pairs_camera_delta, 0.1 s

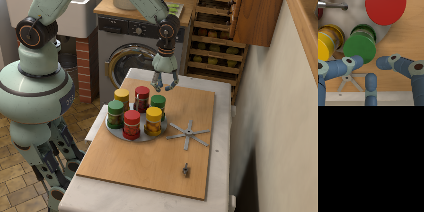R 13 -72 1347, -8 80 59, 66 -40 64, 21, tips 0 -21 143, 15 9 142, -15 9 142. Base. Camera 885, 8 -81 -59

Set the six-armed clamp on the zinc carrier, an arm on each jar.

position x=+37 y=+33 z=-14 rotation rx=-0.2 ry=+0.2 rz=-0.3 grip=+2 thumb thumb_x=+0 thumb_y=-7 thumb_z=+4 index index_x=+9 index_y=+5 index_z=+5 middle middle_x=-9 middle_y=+5 middle_z=+5 | base forward=+0 left=+0 turn_left=+0.0
